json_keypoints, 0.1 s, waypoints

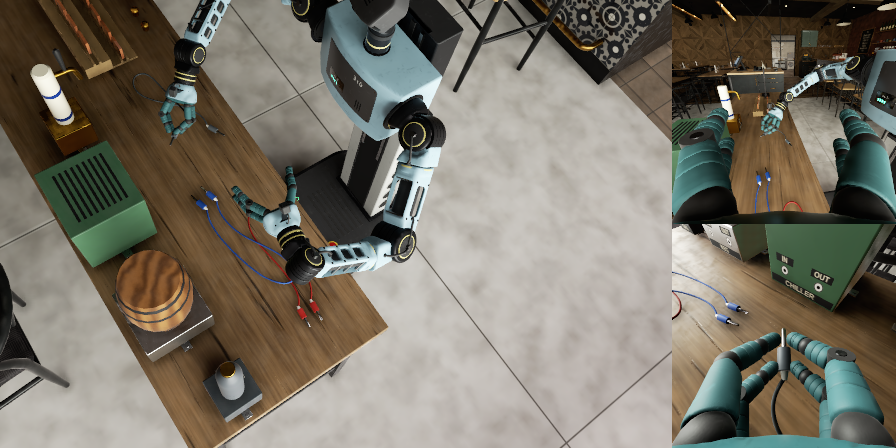R 508 -271 113, 59 50 -64, 64 -77 -1, 5, tips 19 -10 131, 19 11 131, -19 14 132, -19 -13 132. L 472 141 406, -15 -99 -7, -99 15 -2, 112, tips 19 66 131, 19 -66 131, -19 -66 131, -19 66 131. Base. Camera 827 673 1683, -31 -26 -91, -81 58 12
{"right": {"points": [437.8, -330.7, 189.6, 500.4, -261.4, 113.2, 516.2, -280.3, 113.0], "thumb": [18.6, -10.4, 130.9], "index": [18.6, 10.6, 131.1], "middle": [-18.6, 14.0, 132.3], "ring": [-18.6, -13.3, 132.0]}, "left": {"points": [490.4, 259.3, 414.1, 407.2, 151.0, 404.6, 537.3, 130.9, 406.8], "thumb": [18.6, 66.1, 131.0], "index": [18.6, -66.2, 131.0], "middle": [-18.6, -66.2, 131.0], "ring": [-18.6, 66.2, 131.0]}, "base": [0.0, 0.0, 0.000]}

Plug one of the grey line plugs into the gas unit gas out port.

{"right": {"points": [448.2, -306.4, 191.8, 527.0, -255.5, 115.9, 537.8, -278.9, 115.8], "index": [18.6, 10.8, 130.8], "middle": [-18.6, -6.0, 123.3], "ring": [-18.6, 4.7, 124.0]}, "left": {"points": [490.7, 259.2, 414.0, 407.4, 151.0, 404.4, 537.6, 130.8, 406.8]}, "base": [0.3, -0.7, 0.000]}
